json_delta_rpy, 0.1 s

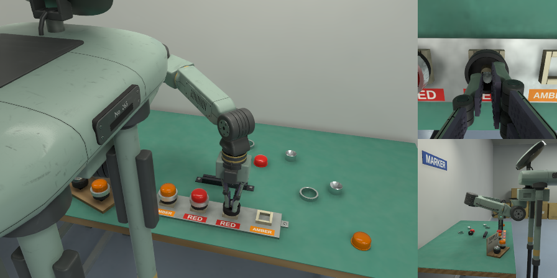R 359 -285 56, 1 0 -100, 0 -100 0, 9. Base. Camera -377 -400 716, 83 20 -52, 24 -97 1

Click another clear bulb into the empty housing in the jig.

{"arm": {"position": {"x": 0.0, "y": 0.1, "z": 3.2}, "grip": 0.00}}
